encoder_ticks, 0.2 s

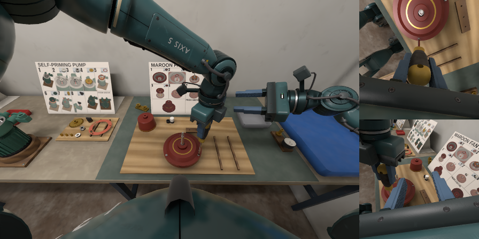R joints 24 72 -21 119 -52 42 -71, 442 -191 1091, 38 88 -28, 90 -29 32, 50. L joints 130 -9 -125 90 -43 59 123, 385 -81 1014, 0 0 -100, 77 -64 0, 32. Torso joints 405. Base. Head 0 45. Camera 110 0 1336, 71 0 -70, 0 -100 0
2319,2873,1811,3396,1452,2528,1242,50,3522,1949,631,3076,1559,2716,3442,32,405,0,0,2048,2049,2556

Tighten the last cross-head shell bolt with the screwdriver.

2320,2872,1810,3395,1452,2529,1243,50,3470,1976,677,3072,1486,2756,3177,18,405,0,0,2048,2048,2556
